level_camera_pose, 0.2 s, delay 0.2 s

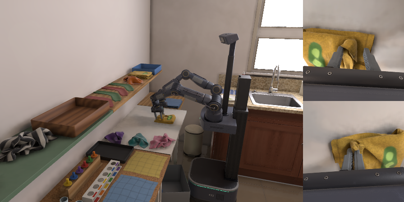R 128 888 2153, 10 97 -22, 93 -17 -34, 4. L 87 888 2041, 21 97 10, -93 17 34, 45. Base. Camera 1670, 0 33 94, 100 -1 0
R532722788510597478593483466004 L522722760521597510407517534045 B500500500

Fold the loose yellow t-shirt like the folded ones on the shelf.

R532724789497598482594496466045 L522724760509599514406503534045
